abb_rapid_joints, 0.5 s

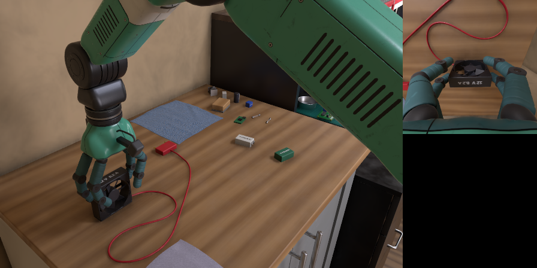R joints 1 52 79 0 49 -91, 642 -13 65, 0 0 -100, 0 100 0, 55, tips 18 -38 146, 18 33 146, -18 46 147, -18 -46 147. Torso joints 887. Camera 167 296 499, 56 -66 -50, -76 -65 1
MoveAbsJ [1.3,52.4,78.7,-0.1,49.0,-91.2], vmax, fine, tool0;
g_MoveTo 54.7;
Set_thumb [18.4,-37.9,146.4];
Set_index [18.4,32.8,146.0];
Set_middle [-18.4,45.5,146.7];
Set_ring [-18.4,-45.6,146.7];
Set_torso [887.2];

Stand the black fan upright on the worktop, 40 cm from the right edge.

MoveAbsJ [1.3,50.9,78.4,-0.1,50.9,-91.2], vmax, fine, tool0;
g_MoveTo 67.3;
Set_thumb [18.4,-41.9,146.4];
Set_index [18.4,41.8,147.0];
Set_middle [-18.4,39.1,146.7];
Set_ring [-18.4,-39.2,146.8];
